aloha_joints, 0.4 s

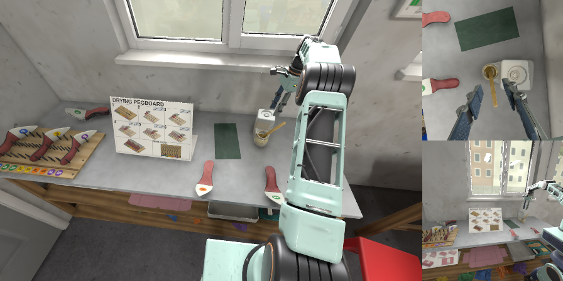R joints 10 59 -5 44 13 81 67, 686 -97 243, -2 15 -99, 99 13 0, 46. Torso joints 409. Base. Head 6 49. Camera -2 143 763, 66 7 -75, 10 -99 0
[0.175, 1.027, -0.090, 0.763, 0.226, 1.407, 1.173, 0.33, 0.409, 0.000, 0.000, 0.000, 0.101, 0.852]

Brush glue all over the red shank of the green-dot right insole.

[0.174, 1.025, -0.091, 0.766, 0.225, 1.406, 1.174, 0.33, 0.409, 0.000, -0.043, 0.000, 0.098, 0.850]
